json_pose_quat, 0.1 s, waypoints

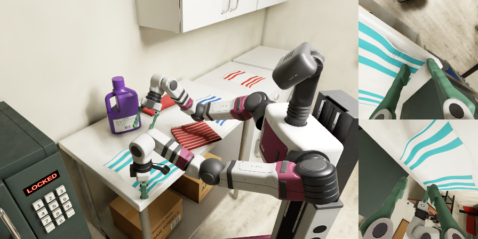R 571 -246 143, 42 46 -79, -91 27 -33, 50. L 570 -10 17, 7 -2 -100, -7 100 -2, 40. Camera 471 628 727, -6 -84 -54, -100 8 -2
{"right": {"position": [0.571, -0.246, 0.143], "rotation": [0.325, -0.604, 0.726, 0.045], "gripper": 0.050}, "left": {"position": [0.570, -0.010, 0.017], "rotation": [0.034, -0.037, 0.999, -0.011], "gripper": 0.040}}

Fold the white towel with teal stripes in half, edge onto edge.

{"right": {"position": [0.572, -0.246, 0.143], "rotation": [0.324, -0.605, 0.726, 0.045]}, "left": {"position": [0.570, -0.013, 0.014], "rotation": [0.034, -0.039, 0.999, -0.006], "gripper": 0.028}}
